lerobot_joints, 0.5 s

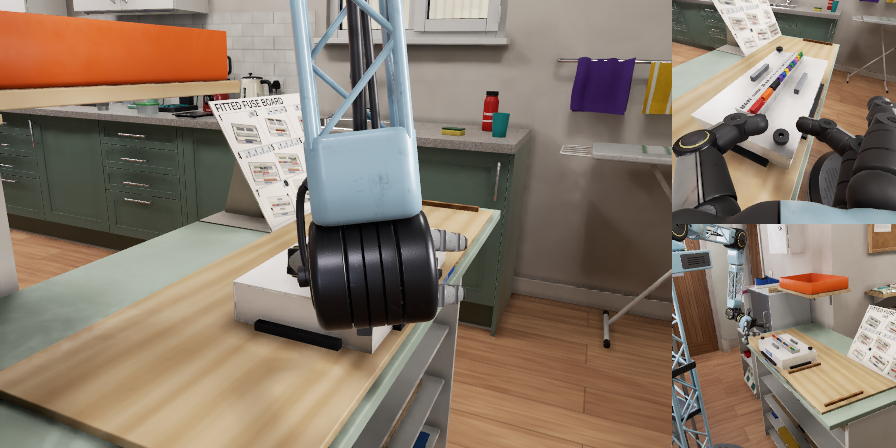R joints -13 91 11 93 -73 79 -81, 505 -52 116, -10 -93 -34, -99 11 -1, 34, tips 0 -32 158, 30 112 167, 0 25 161, -30 112 167. Torso joints 960. Camera 584 564 352, -7 -96 -29, -100 7 2
{"j1.pos": -12.8, "j2.pos": 91.4, "j3.pos": 11.1, "j4.pos": 93.0, "j5.pos": -73.0, "j6.pos": 79.1, "j7.pos": -81.4, "grip.pos": 22, "thumb_x.pos": 0.0, "thumb_y.pos": -31.9, "thumb_z.pos": 157.8, "index_x.pos": 30.3, "index_y.pos": 112.1, "index_z.pos": 167.0, "middle_x.pos": 0.0, "middle_y.pos": 25.5, "middle_z.pos": 160.7, "ring_x.pos": -30.3, "ring_y.pos": 111.7, "ring_z.pos": 167.1, "t1.pos": 959.9}

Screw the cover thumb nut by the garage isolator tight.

{"j1.pos": -12.7, "j2.pos": 91.2, "j3.pos": 11.0, "j4.pos": 93.0, "j5.pos": -72.8, "j6.pos": 79.3, "j7.pos": -81.6, "grip.pos": 25, "thumb_x.pos": 0.0, "thumb_y.pos": -32.2, "thumb_z.pos": 157.8, "index_x.pos": 30.3, "index_y.pos": 123.9, "index_z.pos": 157.1, "middle_x.pos": 0.0, "middle_y.pos": 29.3, "middle_z.pos": 160.5, "ring_x.pos": -30.3, "ring_y.pos": 123.8, "ring_z.pos": 157.8, "t1.pos": 959.9}
